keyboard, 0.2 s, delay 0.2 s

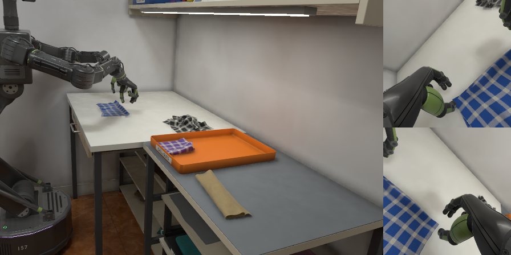R -322 434 1765, -6 100 -5, 83 8 56, 35, tips 15 22 124, 23 71 125, 6 72 125, -10 41 66, -21 39 59. L -420 436 1987, -8 100 -2, -96 -8 -26, 35, tips 15 -22 124, 24 -71 126, 6 -71 125, -10 -41 66, -21 -39 59. Base. Camera 1318, 2 30 95, 100 -7 0

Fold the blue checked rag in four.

R> a1 r2 s1 i1 q1 l1 x1 L> a1 r2 e1 l1
